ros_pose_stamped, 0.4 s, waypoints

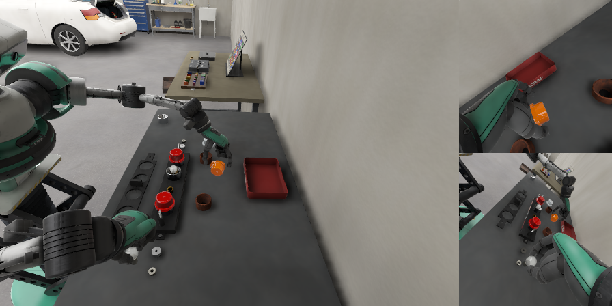R 517 -332 142, 1 0 -100, 16 99 0, 15, tips 15 31 124, 24 63 125, 6 60 125, -10 43 55, -22 42 50. L 687 77 59, -2 -18 -98, -99 13 -1, 50, tips 15 -3 124, 15 -91 126, 6 -44 74, -10 -40 66, -21 -39 60. Base. Camera 690 -605 596, 5 81 -58, 100 -2 5
right_pose: {position: {x: 0.5166, y: -0.3316, z: 0.1416}, orientation: {x: 0.078, y: 0.997, z: 0.002, w: 0.005}}
right_gripper: {position: 0.0152}
right_thumb: {thumb_x: 0.0145, thumb_y: 0.0312, thumb_z: 0.1241}
right_index: {index_x: 0.0240, index_y: 0.0633, index_z: 0.1252}
right_middle: {middle_x: 0.0057, middle_y: 0.0596, middle_z: 0.1249}
right_ring: {ring_x: -0.0103, ring_y: 0.0429, ring_z: 0.0553}
right_little: {little_x: -0.0223, little_y: 0.0417, little_z: 0.0504}
left_pose: {position: {x: 0.6871, y: 0.0766, z: 0.0586}, orientation: {x: 0.655, y: -0.750, z: 0.062, w: 0.066}}
left_gripper: {position: 0.0498}
left_thumb: {thumb_x: 0.0152, thumb_y: -0.0026, thumb_z: 0.1244}
left_index: {index_x: 0.0155, index_y: -0.0911, index_z: 0.1255}
left_middle: {middle_x: 0.0065, middle_y: -0.0438, middle_z: 0.0738}
left_ring: {ring_x: -0.0095, ring_y: -0.0400, ring_z: 0.0660}
left_little: {little_x: -0.0210, little_y: -0.0389, little_z: 0.0596}
base: {forward: 0.0000, left: 0.0000, turn_left: 0.000}

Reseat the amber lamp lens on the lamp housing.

right_pose: {position: {x: 0.5166, y: -0.3318, z: 0.1416}, orientation: {x: 0.078, y: 0.997, z: 0.002, w: 0.005}}
right_gripper: {position: 0.0000}
right_thumb: {thumb_x: 0.0195, thumb_y: 0.0512, thumb_z: 0.1181}
right_index: {index_x: 0.0209, index_y: 0.0476, index_z: 0.1196}
right_middle: {middle_x: 0.0061, middle_y: 0.0557, middle_z: 0.1235}
right_ring: {ring_x: -0.0105, ring_y: 0.0435, ring_z: 0.0559}
right_little: {little_x: -0.0219, little_y: 0.0417, little_z: 0.0503}
left_pose: {position: {x: 0.6869, y: 0.0743, z: 0.0590}, orientation: {x: 0.656, y: -0.752, z: -0.039, w: -0.046}}
left_thumb: {thumb_x: 0.0153, thumb_y: -0.0023, thumb_z: 0.1244}
left_index: {index_x: 0.0155, index_y: -0.0913, index_z: 0.1255}
left_middle: {middle_x: 0.0065, middle_y: -0.0435, middle_z: 0.0730}
left_ring: {ring_x: -0.0096, ring_y: -0.0399, ring_z: 0.0659}
left_little: {little_x: -0.0212, little_y: -0.0394, little_z: 0.0592}
base: {forward: 0.0001, left: 0.0001, turn_left: 0.001}
